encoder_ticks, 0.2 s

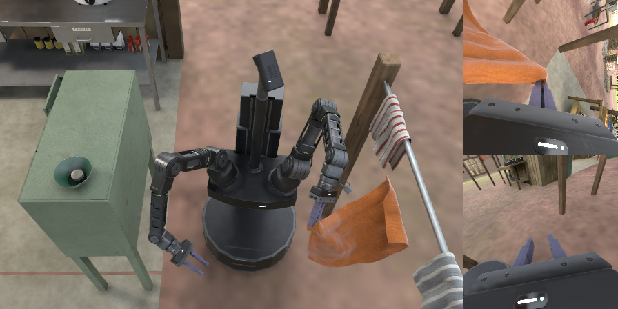R joints 23 36 -7 107 59 59 -145, 527 -181 706, 31 83 -47, 94 -34 1, 36. L joints 8 -31 10 110 1 57 36, 440 242 1100, 69 -21 -70, 42 -67 61, 3. Torso joints 369. Camera 1128 2 2424, -59 -6 -81, -13 99 1
2312,2454,1966,3261,2722,2721,398,36,2139,1700,2158,3300,2059,2694,2454,3,369

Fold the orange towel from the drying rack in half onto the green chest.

2312,2454,1966,3260,2721,2722,398,36,2112,1775,2154,3254,2135,2680,2483,0,369
